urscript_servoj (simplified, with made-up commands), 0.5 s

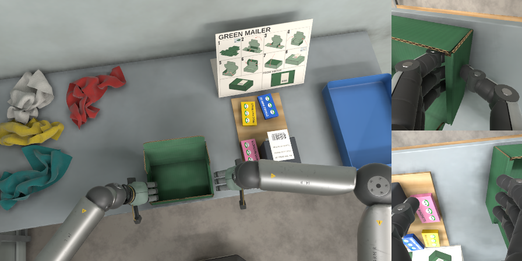R joints 105 18 -117 101 -65 2 83, 540 -70 122, 14 0 -99, 3 100 0, 100, tips 0 -60 145, 23 57 147, 0 58 146, -23 57 147. L joints 88 54 -110 97 -49 7 41, 555 233 55, 12 -37 -92, 7 93 -37, 4, tips 0 12 144, 23 -10 147, 0 -10 146, -23 -11 146. Torso joints 749. Base. Camera 349 106 1302, 31 -6 -95, -17 -99 0
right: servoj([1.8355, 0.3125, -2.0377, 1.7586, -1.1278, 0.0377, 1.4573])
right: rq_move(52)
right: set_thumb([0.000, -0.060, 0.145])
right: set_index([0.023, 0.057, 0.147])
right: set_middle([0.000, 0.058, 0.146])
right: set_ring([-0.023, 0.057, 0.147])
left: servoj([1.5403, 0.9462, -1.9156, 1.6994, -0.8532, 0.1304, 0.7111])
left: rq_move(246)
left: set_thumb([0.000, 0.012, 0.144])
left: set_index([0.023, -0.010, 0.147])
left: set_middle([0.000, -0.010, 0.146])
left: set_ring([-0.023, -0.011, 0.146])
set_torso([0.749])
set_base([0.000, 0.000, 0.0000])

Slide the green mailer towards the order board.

right: servoj([1.8310, 0.3532, -2.0786, 1.5919, -1.0994, 0.0990, 1.2497])
right: rq_move(53)
right: set_thumb([0.000, -0.059, 0.145])
right: set_ring([-0.023, 0.058, 0.147])
left: servoj([1.5294, 0.7698, -1.8974, 1.5173, -0.8534, 0.1797, 0.7514])
left: rq_move(255)
left: set_thumb([0.000, -0.015, 0.129])
left: set_index([0.023, 0.006, 0.139])
left: set_middle([0.000, 0.003, 0.139])
left: set_ring([-0.023, 0.006, 0.139])
set_base([0.000, 0.000, -0.0001])
